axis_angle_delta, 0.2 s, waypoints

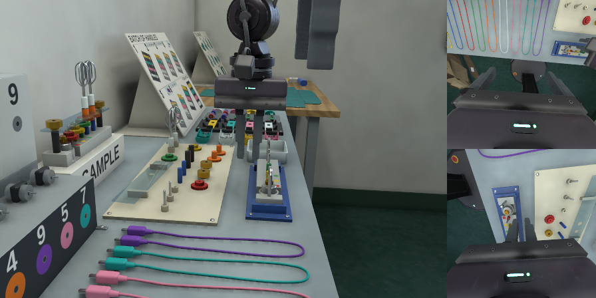R 426 -96 891, 0 0 -100, 100 -1 0, 13. L 366 131 1064, 0 0 -100, 0 -100 0, 110. Base. Camera 416 529 1082, 8 -95 -29, -100 -9 2

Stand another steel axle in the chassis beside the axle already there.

right position: 4.8 1.1 0.0; rotation: 0.17 -0.98 0.12 0.1
left position: 0.1 0.0 0.0; rotation: 0.32 0.95 -0.04 0.1
base: 0.0 0.0 0.0
